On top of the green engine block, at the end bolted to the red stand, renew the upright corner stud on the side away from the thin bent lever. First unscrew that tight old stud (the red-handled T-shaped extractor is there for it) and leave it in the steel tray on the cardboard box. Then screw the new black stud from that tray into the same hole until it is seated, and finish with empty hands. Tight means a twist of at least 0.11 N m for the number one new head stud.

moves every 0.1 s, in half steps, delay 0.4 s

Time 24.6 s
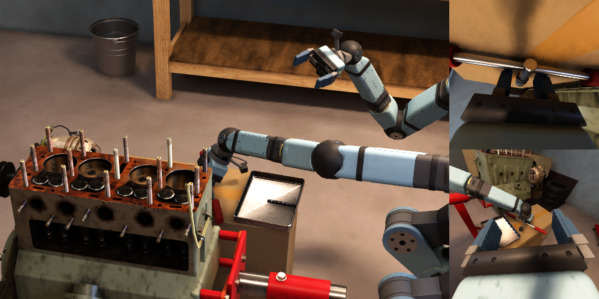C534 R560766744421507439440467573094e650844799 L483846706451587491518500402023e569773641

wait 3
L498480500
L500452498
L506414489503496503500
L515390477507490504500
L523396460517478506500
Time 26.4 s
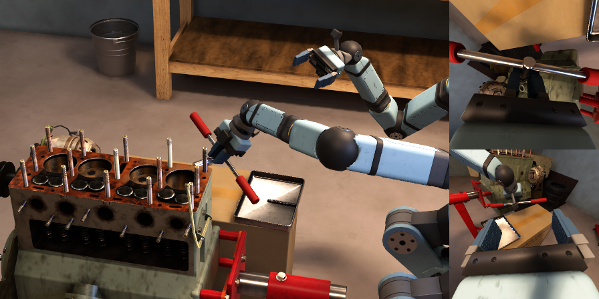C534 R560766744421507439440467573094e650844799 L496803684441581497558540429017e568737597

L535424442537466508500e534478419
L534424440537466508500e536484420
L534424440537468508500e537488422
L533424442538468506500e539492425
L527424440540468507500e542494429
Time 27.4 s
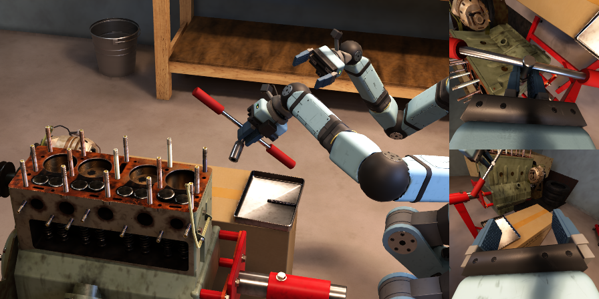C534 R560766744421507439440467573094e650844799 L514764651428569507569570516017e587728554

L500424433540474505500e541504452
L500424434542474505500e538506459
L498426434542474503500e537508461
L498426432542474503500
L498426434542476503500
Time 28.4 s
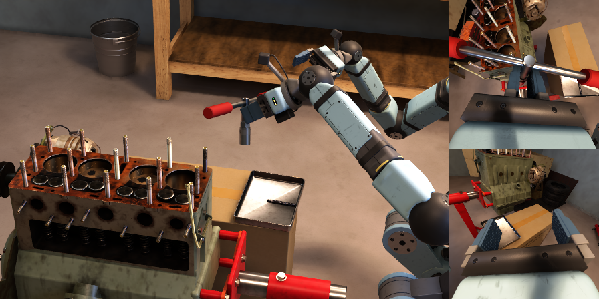C534 R560766744421507439440467573094e650844799 L513724614418555517536526589017e606733529

L431520516506496501500e465498531
L450516514e474498525
L467512511e482498519
L482506506
L495498505
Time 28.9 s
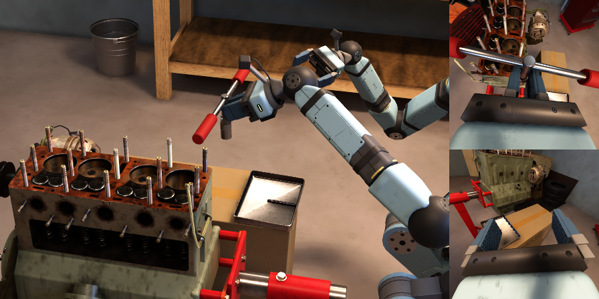C534 R560766744421507439440467573094e650844799 L498722609416551519522500597017e601734534

hold
L502496500
hold
hold
hold
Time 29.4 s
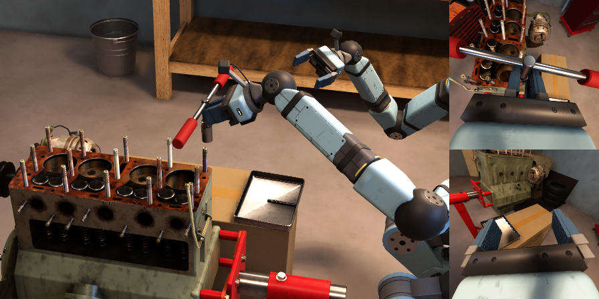C534 R560766744421507439440467573094e650844799 L491724611416550519522500598017e598733537

hold
hold
hold
L504494501
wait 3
L498506500
L496516499
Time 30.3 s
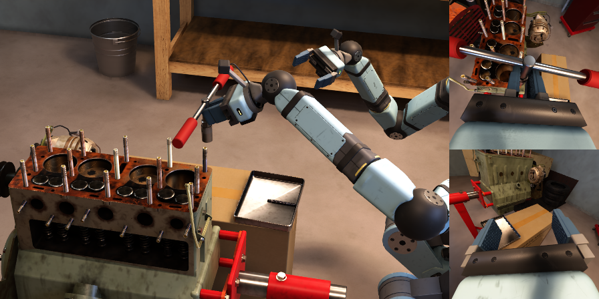C534 R560766744421507439440467573094e650844799 L491724611416550519522500598017e598733536

L496516499
L500510500
L504504501
hold
hold
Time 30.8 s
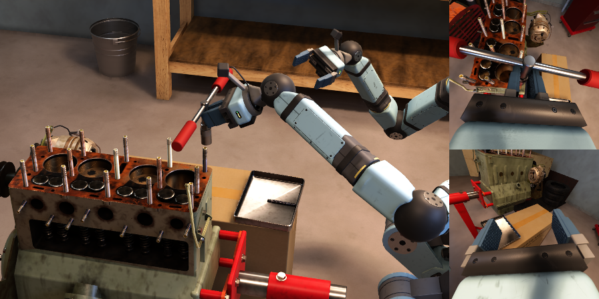C534 R560766744421507439440467573094e650844799 L490727611416550519522500598017e598735536

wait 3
L502498500
L502500500
L502502500
L502504500
L502506500
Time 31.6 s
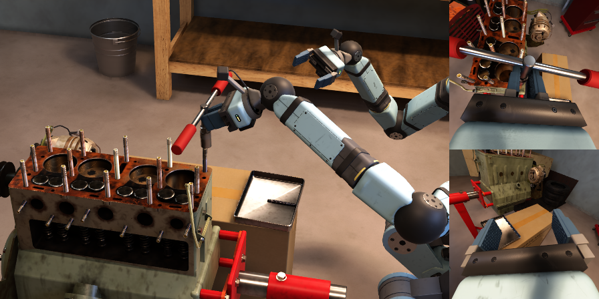C534 R560766744421507439440467573094e650844799 L490728611416550519522500598017e598735536

L502506500
L500510500
L500498500500500500500
hold
hold
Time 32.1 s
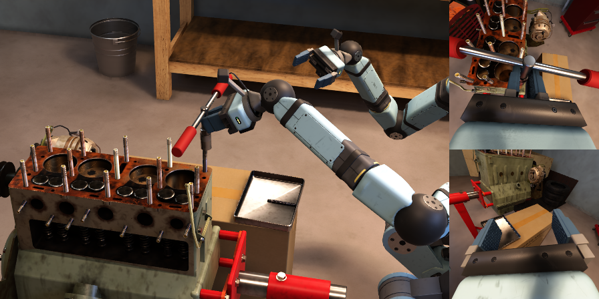C534 R560766744421507439440467573094e650844799 L490730611415549519522500598017e598736535

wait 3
L498498500
hold
L498498500
hold
L500498498
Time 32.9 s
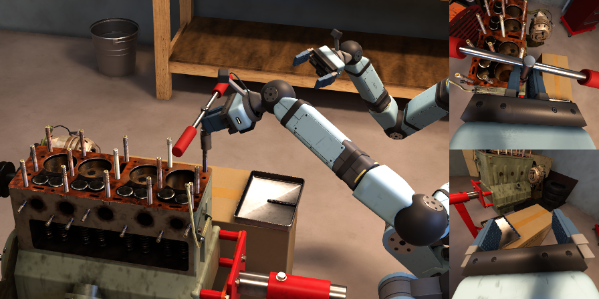C534 R560766744421507439440467573094e650844799 L490730611415550519522500598017e598736535

L502498498
L504498499
L504498499
L504498501
L503498503
hold
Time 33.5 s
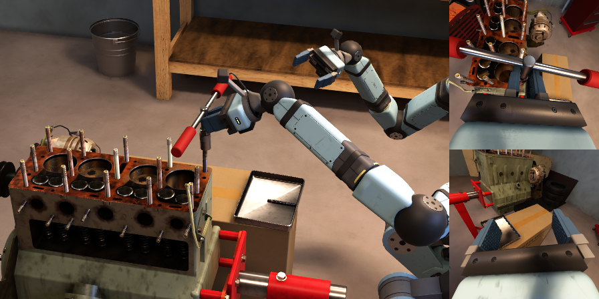C534 R560766744421507439440467573094e650844799 L490730611415549519522500598017e598736535

L501498504
L499498504
hold
L498498502
L496498499
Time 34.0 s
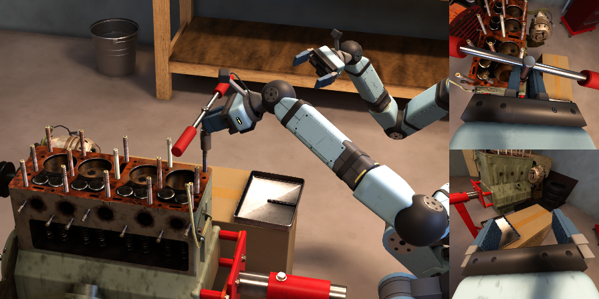C534 R560766744421507439440467573094e650844799 L491730611415549519522501598017e598736535

hold
L500498498
L500498498
hold
hold
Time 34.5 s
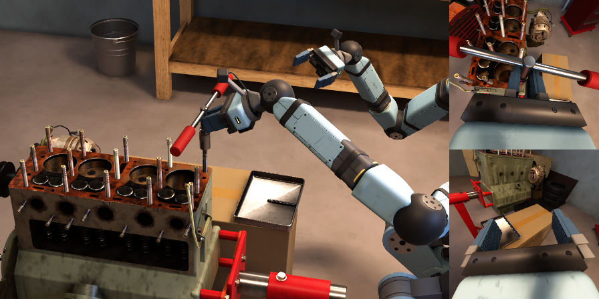C534 R560766744421507439440467573094e650844799 L490730611415550519522500598017e598736536

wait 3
L500498498
hold
L501500496
hold
L503498497
L505498497
L506498499
L506496499
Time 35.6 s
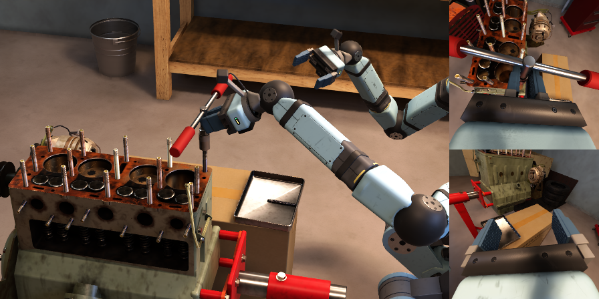C534 R560766744421507439440467573094e650844799 L490730611415549519522500598017e598737535

L506494501
L505494503
hold
L503496505
L503496507
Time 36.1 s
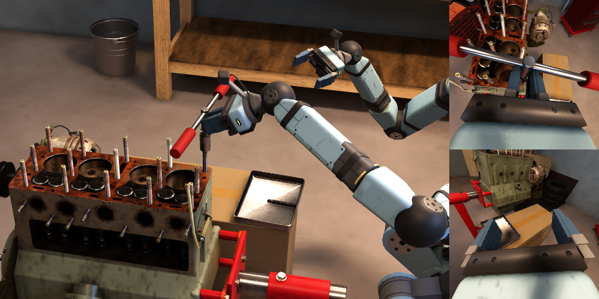C534 R560766744421507439440467573094e650844799 L490730610415550519522500598017e598737535

hold
L501496506
L499496506
L499496506502502500500
L499496504
